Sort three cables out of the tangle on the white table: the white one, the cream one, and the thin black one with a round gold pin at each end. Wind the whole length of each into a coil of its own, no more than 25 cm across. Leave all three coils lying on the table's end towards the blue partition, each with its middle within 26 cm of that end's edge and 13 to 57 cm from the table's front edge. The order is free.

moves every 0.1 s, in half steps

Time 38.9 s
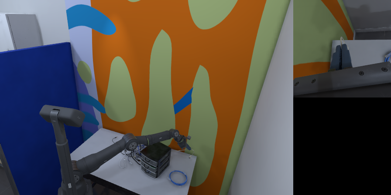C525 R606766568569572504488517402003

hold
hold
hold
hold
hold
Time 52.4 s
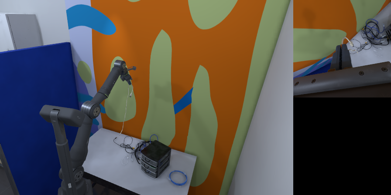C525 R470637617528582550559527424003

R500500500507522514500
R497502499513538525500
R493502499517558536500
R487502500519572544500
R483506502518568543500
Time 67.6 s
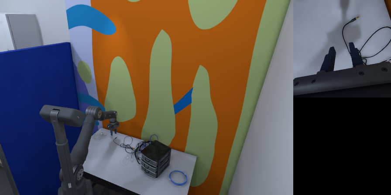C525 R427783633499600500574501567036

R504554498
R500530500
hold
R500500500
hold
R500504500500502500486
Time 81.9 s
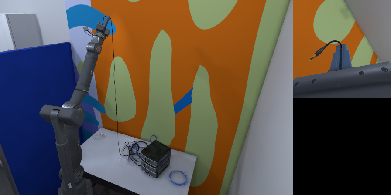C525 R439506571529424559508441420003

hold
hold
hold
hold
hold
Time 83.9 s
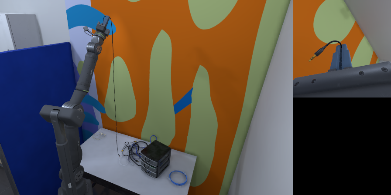C525 R439506571529424559508441420003

hold
hold
hold
R497498499498500501500
R494498497496498502500
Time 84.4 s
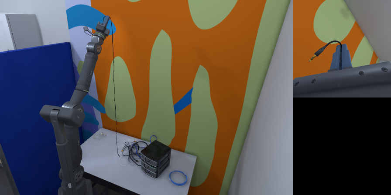C525 R439506571529425559508440420003

R487500493494498501500
R483500489494498501500
R479500486492498502500
R475500482490498503500
R468498478490498503500
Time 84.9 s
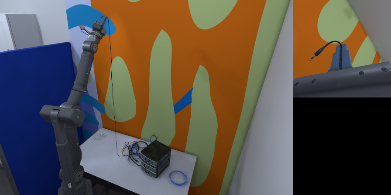C525 R435506569529429564510436424003

R464496474489496501500
R460498476491494500500
R453494475493492499500
R451494480493492499500
R445492481496490497500
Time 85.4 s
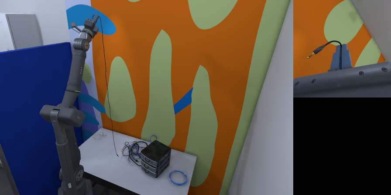C525 R423505562526435571515430431003

R439490482498486496500
R436490490501484497500
R435490493503484496500
R434496498503484496500
R436506506498482496500
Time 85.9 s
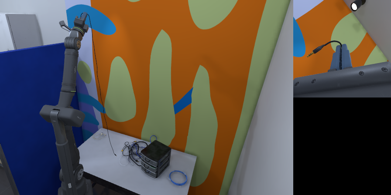C525 R408503559516434574521430432003

R434526512489482497500
R437548517483482498500
R439564525480484497500
R443574538478484496500
R449568549476486497500
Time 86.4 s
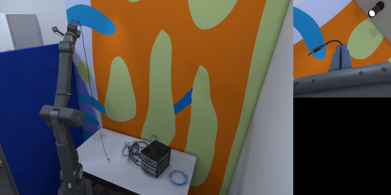C525 R389516566501445584530420447003

R453562556476488497500
R457554565475490495500
R461546568477492494500
R466544574478494496500
R472542576478496496500
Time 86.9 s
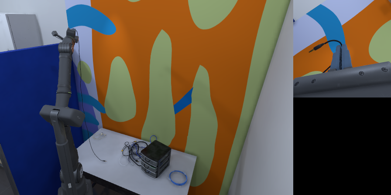C525 R378530583492465593530410469003

R479538576482496496500
R481530573487498496500
R488516567
R490508568502500499500
R496500558510500502500
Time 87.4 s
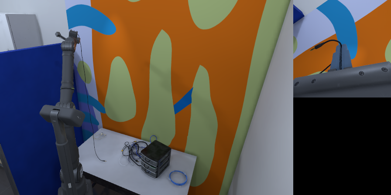C525 R374537603489475596528406479003

R496498554514500502500
R499498550514502502500
R501500545514502502500
R499500537513500502500
R500500530510500502500
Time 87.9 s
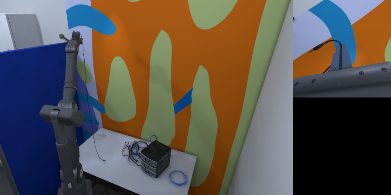C525 R374537615490464593529410468003

R499500525509500500500
R500498518509500500500
R498500514
R499500507503500501500
hold
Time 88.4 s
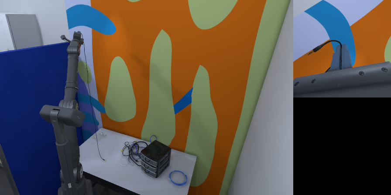C525 R373537620491458590530412462003

hold
hold
hold
hold
hold
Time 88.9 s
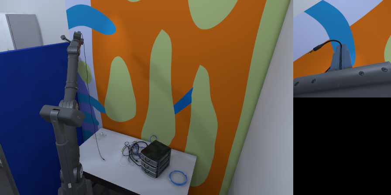C525 R374537620491458590530412462003

hold
hold
hold
hold
hold
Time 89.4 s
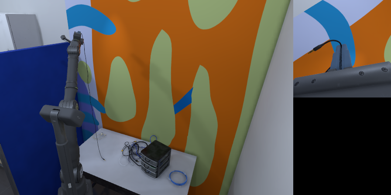C525 R374537620491458590530412462003

R491492487
R480482470500496500500
R470474450502494499500
R465470441504492500500
R460468435504490500500
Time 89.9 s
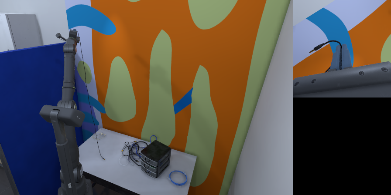C525 R367532611487456589531413462003

R461468437503488501500
R463468433503488501500
R467470432500488500500
R473472426500490500500
R481476424500492500500
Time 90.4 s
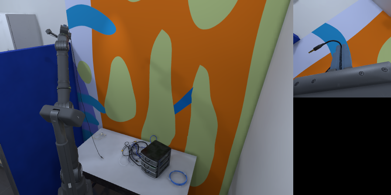C525 R358524593479455587535414464003

R493478422497494499500
R507484435
R535494477496506497500
R559506523497516499500
R561516556498518501500
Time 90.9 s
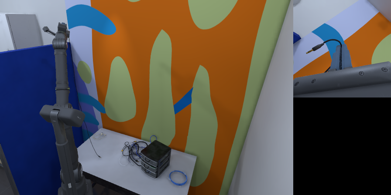C525 R364521583480457588534412465003

R551518564500516500500
R537520571503512501500
R527520574505508502500
R522520577507508501500
R520520578509508500500
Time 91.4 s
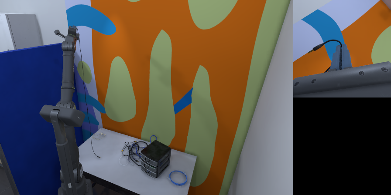C525 R374526602490455589530414459003

R518520574512506501500
R518518570513504502500
R514516558511504503500
R511512544510502502500
R507506521
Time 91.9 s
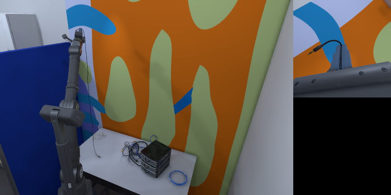C525 R378531618494446584530419450003

hold
R499498498
hold
hold
R499500498500502500500
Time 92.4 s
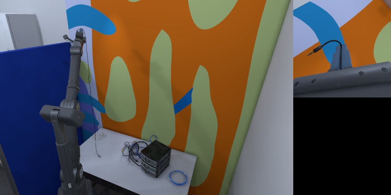C525 R379531620494445584529419449003

R500500500
R500500500500500500500
hold
hold
hold
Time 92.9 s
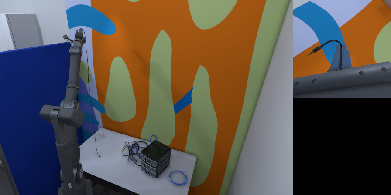C525 R379531620495446584529419449003

hold
hold
hold
hold
hold
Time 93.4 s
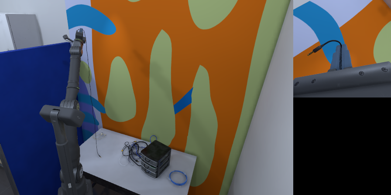C525 R379531620495446584529419449003

hold
hold
hold
hold
hold
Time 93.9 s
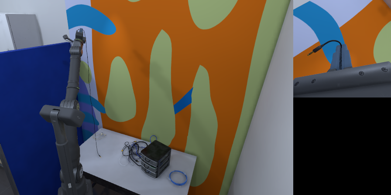C525 R379531620495446584529419449003

hold
hold
hold
hold
hold
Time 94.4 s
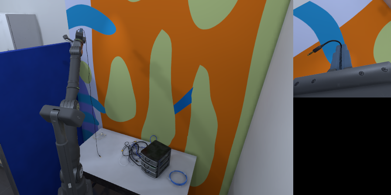C525 R379531620495446584529419449003

R496504502498498501500
R494508505495498503500
R488514506490496503500
R481518507488494504500
R478518505487492505500
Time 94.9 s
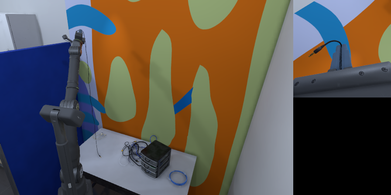C525 R376534621493450587533417455003

R471522504485490506500
R463524499482490505500
R458526493479488504500
R453528488478486505500
R448528482478486505500
